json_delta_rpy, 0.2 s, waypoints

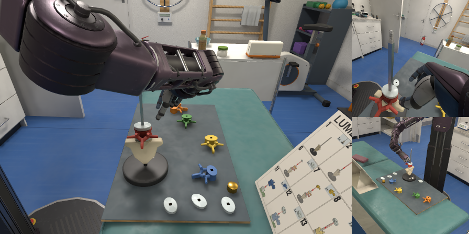R 376 -247 224, -40 24 -88, 51 86 0, 27, tips 12 12 104, 13 66 105, 6 36 62, -8 34 55, -18 33 50. Base. Camera 112 -693 525, 50 69 -53, 82 -58 2

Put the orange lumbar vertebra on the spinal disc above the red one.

{"arm": {"position": {"x": -1.7, "y": -0.8, "z": 0.4}, "grip": 0.34, "thumb": {"thumb_x": -0.1, "thumb_y": 0.1, "thumb_z": 0.0}, "index": {"index_x": 0.0, "index_y": 0.2, "index_z": 0.0}, "middle": {"middle_x": 0.0, "middle_y": 0.0, "middle_z": 0.1}, "ring": {"ring_x": 0.0, "ring_y": -0.1, "ring_z": -0.6}, "little": {"little_x": 0.1, "little_y": 0.1, "little_z": -0.2}}, "base": {"forward": 5.4, "left": 4.9, "turn_left": 0.2}}
